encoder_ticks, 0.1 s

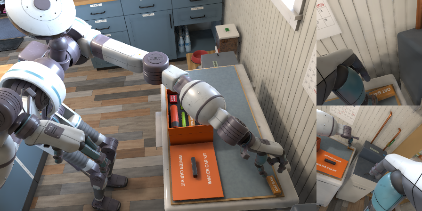R joints 16 76 62 129 91 -107 27, 426 -503 418, 0 -1 -100, 100 0 0, 119, tips 21 -14 152, 30 130 154, 6 130 155. L joints 109 -15 -92 31 46 -56 86, 1011 -262 78, 20 -23 -95, -93 -35 -11, 23, tips 21 -28 153, 22 -88 155, 8 -54 93. Torso joints 439. Base. Camera 801 -865 1018, -22 69 -69, 97 19 -13
2235,2910,2757,3512,3079,835,2351,119,21,-14,152,30,130,154,6,130,155,3290,1880,997,2395,2571,1411,3030,23,21,-28,153,22,-88,155,8,-54,93,439,0,0,2048

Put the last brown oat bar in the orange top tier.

2236,2910,2757,3512,3080,835,2352,119,21,-14,152,30,130,154,6,130,155,3265,1867,995,2364,2552,1435,3035,24,21,-27,153,22,-89,155,8,-54,93,439,0,0,2048
